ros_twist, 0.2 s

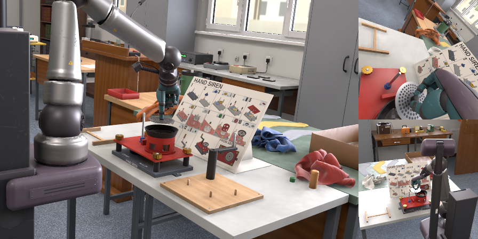R 467 99 156, 0 0 -100, 64 77 0, 3, tips 15 34 124, 17 59 126, 6 45 63, -10 43 56, -22 42 51. Base. Camera -405 -1067 489, 61 75 -23, 78 -61 8

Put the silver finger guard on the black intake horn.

twist: {linear: {x: -0.076, y: -0.106, z: -0.017}, angular: {x: 0.00, y: 0.00, z: 0.00}}
gripper: {position: 0.000}
thumb: {thumb_x: 0.000, thumb_y: 0.000, thumb_z: 0.000}
index: {index_x: 0.000, index_y: 0.000, index_z: 0.000}
middle: {middle_x: 0.000, middle_y: 0.000, middle_z: 0.000}
ring: {ring_x: 0.000, ring_y: 0.000, ring_z: 0.000}
little: {little_x: 0.000, little_y: 0.000, little_z: 0.000}
cmd_vel: {linear: {x: 0.000, y: 0.000}, angular: {z: 0.00}}
